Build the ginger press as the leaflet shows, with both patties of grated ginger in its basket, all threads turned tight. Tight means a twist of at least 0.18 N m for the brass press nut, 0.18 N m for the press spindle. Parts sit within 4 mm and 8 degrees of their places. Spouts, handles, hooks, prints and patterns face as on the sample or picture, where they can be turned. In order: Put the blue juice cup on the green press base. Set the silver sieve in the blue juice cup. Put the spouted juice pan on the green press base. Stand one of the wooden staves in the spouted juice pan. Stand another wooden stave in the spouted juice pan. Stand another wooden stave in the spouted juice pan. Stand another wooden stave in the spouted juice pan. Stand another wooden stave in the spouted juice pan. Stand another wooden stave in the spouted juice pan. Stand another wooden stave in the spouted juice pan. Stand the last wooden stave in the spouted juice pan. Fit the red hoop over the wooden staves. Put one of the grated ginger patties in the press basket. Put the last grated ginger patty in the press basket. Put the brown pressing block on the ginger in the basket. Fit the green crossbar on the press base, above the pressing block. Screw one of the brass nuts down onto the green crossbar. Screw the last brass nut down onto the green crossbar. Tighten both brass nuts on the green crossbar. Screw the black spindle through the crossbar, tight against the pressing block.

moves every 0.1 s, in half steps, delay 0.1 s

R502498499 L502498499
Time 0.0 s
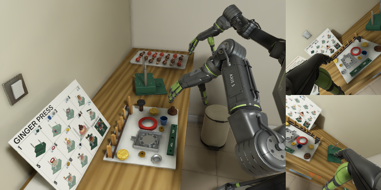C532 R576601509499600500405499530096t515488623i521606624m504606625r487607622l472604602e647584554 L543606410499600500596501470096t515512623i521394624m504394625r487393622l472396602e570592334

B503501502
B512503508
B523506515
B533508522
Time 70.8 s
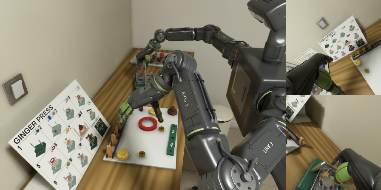C532 R495641551501600498400501498007t515531624i516562625m506543574r490540565l479539559e595590555 L502606383499600500600501491096t515512623i521394624m504394625r487393622l472396602e544592314

R428498433503520501500i499503501m500500501r500500501l500500501
R440514414503522501500
R454522400501524502500
R472530396501524502500
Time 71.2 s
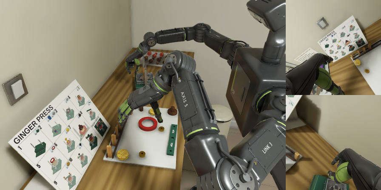C532 R482643534501600499401501514011t515529625i515566626m506543575r490540566l478539560e580587550 L501606383499600500600501491096t515512623i521394624m504394625r487393622l472396602e544592314

R484532394501524502500e443496471
R494534400501522502500e447500471
R499534411500520500500e449506470
R502534429498518501500e457506473
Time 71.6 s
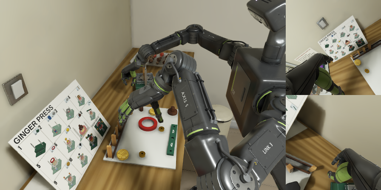C532 R479651512500600500405500530011t515528625i515566626m506543575r490540566l478539560e569588544 L501606383499600500600501491096t515512623i521394624m504394625r487393622l472396602e544591314

R502528447498512501500
R504522469500508500500
R505514484
R504506494
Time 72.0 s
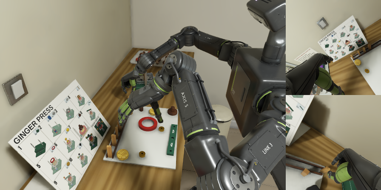C532 R480657504500600500407500537011t515528625i515566626m506543575r490540566l478539560e564589540 L501606383499600500600501491096t515512623i521394624m504394625r487393622l472396602e544592314

hold
hold
hold
hold
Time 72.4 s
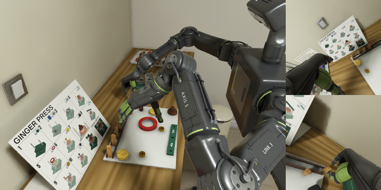C532 R480657504500600500407500536011t515528625i515566626m506543575r490540566l478539560e564589540 L501606383499600500600501491096t515512623i521394624m504394625r487393622l472396602e544592314

hold
R503498501
hold
hold
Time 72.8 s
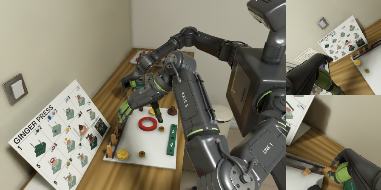C532 R480657504500600500407500536011t515528625i515566626m506543575r490540566l478539560e564589540 L501606383499600500600501491096t515512623i521394624m504394625r487393622l472396602e544592314

R503500501
R503502501500496500500
R502504499500492500500
R500508500499486503500
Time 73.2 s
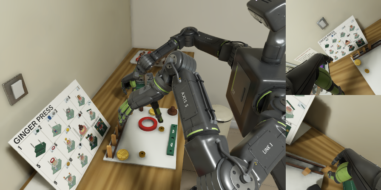C532 R480658504500600500406500534011t515528625i515566626m506543575r490540566l478539560e564590540 L501606383499600500600501491096t515512623i521394624m504394625r487393622l472396602e544592314

R500512500499482503500
R502518499500488500500
R503522501t500502500i500498500
R502518499500498500500t500507499i501494499m500500499r500500499l501500499
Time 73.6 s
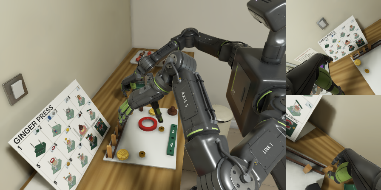C532 R479662505499600499403500525011t515529625i515565626m506543575r490540566l478539560e565592541 L501606383499600500600501491096t515512623i521394624m504394625r487393622l472396602e544592314

R502512499t500502500i500498500
Rt500506498i501494498
Rt500499500i499500500
Rm500500501
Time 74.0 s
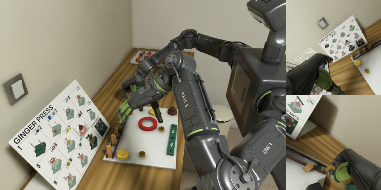C532 R479664505499600499403500525003t516534623i516560625m507543574r490540566l479539559e565593541 L501606383499600500600501491096t515512623i521394624m504394625r487393622l472396602e544592314

Rt500501501i500498501
hold
Rt500504500i501495500
Rt500505500i501494500
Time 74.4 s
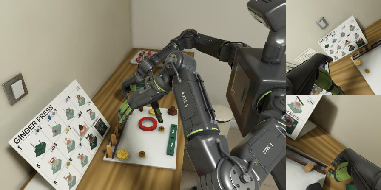C532 R479664505499600499403500525002t516534625i516559626m507543575r490540566l479539559e565593541 L501606383499600500600501491096t515512623i521394624m504394625r487393622l472396602e544592314

Rt500503499i501496499
Rt500508497i501492497m500500498r500500499l500500499
Rt501514495i502487494m500500497r500500497l500500497
Rt501515495i502487495
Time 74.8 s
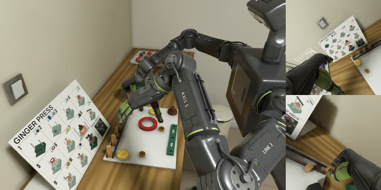C532 R479664505499600499403500525000t515536624i516557625m507544573r490540565l479539558e565593541 L501606383499600500600501491096t515512623i521394624m504394625r487393622l472396602e544592314

Ri502486495m500500497r500500497
Ri502487495m500500497r500500497l501501498
Rm500500497l501501498
Rt502514495m500500497r500500497l501501498
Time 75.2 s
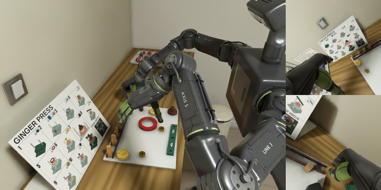C532 R479664505499600499403500525000t515536624i516557625m507544570r490540561l479540555e565593541 L501606383499600500600501491096t515512623i521394624m504394625r487393622l472396602e544592314

Rm500500497r500500497l500500498
R502494499
R502484499m500500497r500501498l500500498
R502474499
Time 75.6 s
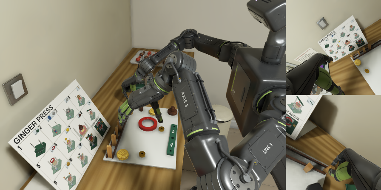C532 R479663504499600499403500525000t515536624i516557625m507544567r490540558l479540553e565592541 L501606383499600500600501491096t515512623i521394624m504394625r487393622l472396602e544592314

R504468503
R505464513500498500500m500501498r499501499l500501499
R504462529500496500500e520482512
R506460551500494500500e526482516
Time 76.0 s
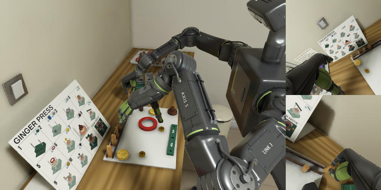C532 R480656508499600499403500524000t515536624i516557625m507545564r490541557l479541552e568589543 L501606383499600500600501491096t515512623i521394624m504394625r487393622l472396602e544592314

R508458572500490500500m500500499r500501499l500501499e539486523
R512458590500486500500
R516460602499484503500
R521466608500484500500
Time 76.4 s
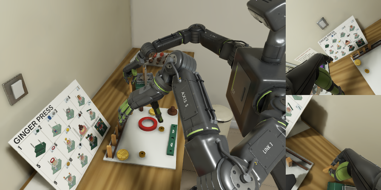C532 R482647527499600499401499514000t515536624i516557625m507545563r490542556l478542551e578587549 L501606383499600500600501491096t515512623i521394624m504394625r487393622l472396602e545591314

R526472608500482500500
R528480604501482502500
R531488601503482501500
R530496586502482499500
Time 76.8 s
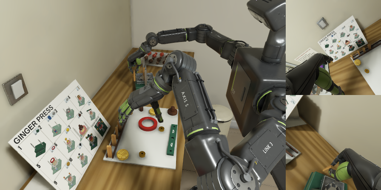C532 R487643550499600499400499501000t515536624i516557625m507545563r490542556l478542551e588590553 L501606383499600500600501491096t515512623i521394624m504394625r487393622l472396602e545591314

R527504567500486500500e511504504
R519508546501490502500
R513508525503494501500
R509508509
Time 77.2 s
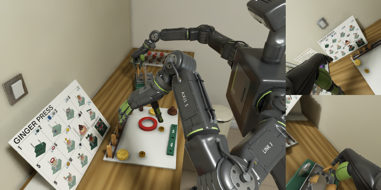C532 R491645562499600499400499493000t515536624i516557625m507545563r490542556l478542551e590591554 L501606383499600500600501491096t515512623i521394624m504394625r487393622l472396602e544592314

hold
R501498497
hold
hold
